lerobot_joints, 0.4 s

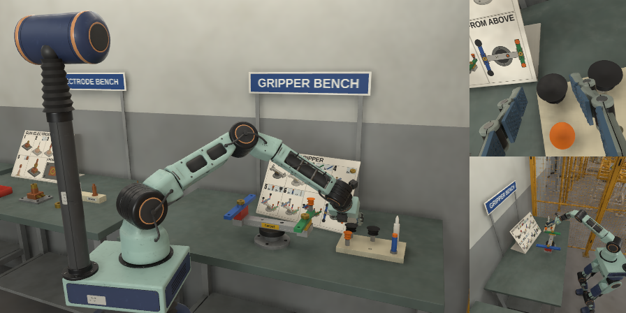R joints 39 65 -38 74 106 56 71, 539 -579 956, 76 -18 -63, -24 -97 -1, 62. Torso joints 404. Base. Camera -952 -464 1581, 95 20 -25, 20 -98 -3
{"j1.pos": 38.8, "j2.pos": 64.6, "j3.pos": -38.4, "j4.pos": 74.4, "j5.pos": 105.7, "j6.pos": 56.1, "j7.pos": 70.9, "grip.pos": 45, "t1.pos": 403.8, "forward.pos": 0.0, "left.pos": 0.0, "turn_left.pos": 0.0}

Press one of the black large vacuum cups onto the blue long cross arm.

{"j1.pos": 39.9, "j2.pos": 70.0, "j3.pos": -37.1, "j4.pos": 68.0, "j5.pos": 107.3, "j6.pos": 54.0, "j7.pos": 71.9, "grip.pos": 42, "t1.pos": 403.4, "forward.pos": 0.1, "left.pos": 0.0, "turn_left.pos": 0.0}
